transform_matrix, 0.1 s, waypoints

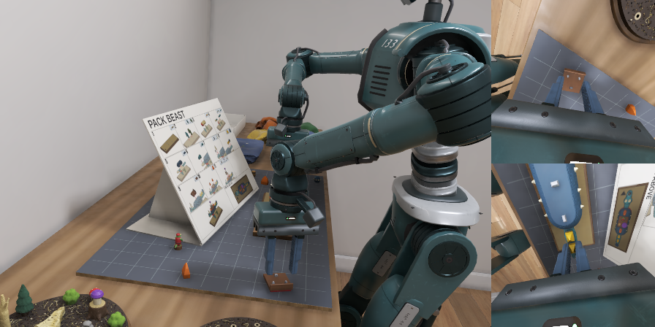R 327 -87 102, 0 0 -100, 100 2 0, 11. L 300 356 52, 0 0 -100, 94 34 0, 35. Base. Camera 282 1112 461, 12 -95 -28, -99 -15 7
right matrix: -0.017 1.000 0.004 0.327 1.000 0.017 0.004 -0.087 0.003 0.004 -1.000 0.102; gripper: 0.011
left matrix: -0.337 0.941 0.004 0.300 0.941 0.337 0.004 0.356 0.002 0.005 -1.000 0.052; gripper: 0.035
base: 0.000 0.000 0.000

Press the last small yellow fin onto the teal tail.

right matrix: -0.006 1.000 0.002 0.327 1.000 0.006 0.003 -0.087 0.003 0.002 -1.000 0.105; gripper: 0.000
left matrix: -0.328 0.945 0.004 0.300 0.945 0.328 0.005 0.357 0.004 0.005 -1.000 0.054
base: 0.000 -0.001 0.000
